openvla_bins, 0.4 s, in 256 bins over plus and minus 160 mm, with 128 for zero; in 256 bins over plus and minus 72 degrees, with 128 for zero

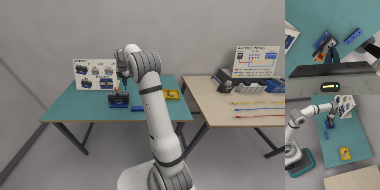R -136 -85 801, 0 75 66, 76 42 -49, 4. Base. Head -17 41. Camera 669, 0 -75 -66

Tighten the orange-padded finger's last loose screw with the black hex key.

128 136 136 128 128 128 1 128 128 128 128 128
